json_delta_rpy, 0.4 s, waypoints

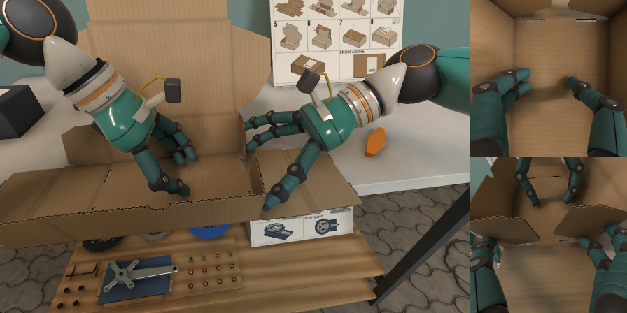R 455 -83 819, 3 84 -53, 100 -3 0, 126, tips 0 -83 140, 12 85 140, -12 54 149. L 466 33 803, 5 -46 -89, -100 3 -8, 52, tips 0 35 146, 12 -33 147, -12 -34 147. Base. Head -8 39. Camera 191 -13 1045, 77 -11 -63, -14 -99 0

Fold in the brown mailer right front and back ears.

{"right": {"position": {"x": -1.8, "y": 17.3, "z": -8.6}, "rotation": {"roll": -0.2, "pitch": -0.1, "yaw": -0.4}, "grip": 0.79, "thumb": {"thumb_x": 0.0, "thumb_y": 24.4, "thumb_z": 9.3}, "index": {"index_x": 0.0, "index_y": -23.5, "index_z": 10.3}, "middle": {"middle_x": 0.0, "middle_y": -8.6, "middle_z": 0.0}}, "left": {"position": {"x": -1.5, "y": -2.6, "z": -10.9}, "rotation": {"roll": 0.0, "pitch": -0.4, "yaw": 0.3}, "grip": 0.42, "thumb": {"thumb_x": 0.0, "thumb_y": 2.0, "thumb_z": 1.0}, "middle": {"middle_x": 0.0, "middle_y": 0.8, "middle_z": 0.1}}, "base": {"forward": 0.0, "left": 0.1, "turn_left": 0.0}}
